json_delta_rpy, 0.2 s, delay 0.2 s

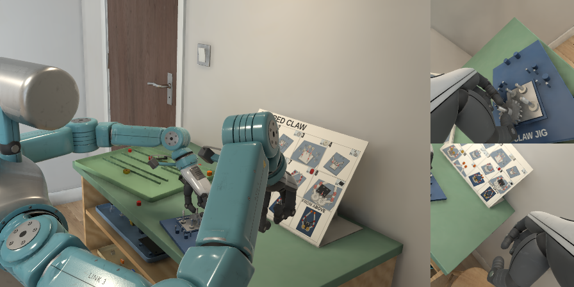R 490 -392 208, 0 0 -100, 99 15 0, 8, tips 18 30 107, 18 63 108, 6 43 74. L 624 -6 30, 3 1 -100, -16 99 1, 9, tips 17 -30 107, 18 -63 108, 7 -44 68. Base. Camera -32 -844 574, 61 73 -30, 77 -63 5

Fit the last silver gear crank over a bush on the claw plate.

{"left": {"position": {"x": 0.0, "y": 0.0, "z": 11.0}}}
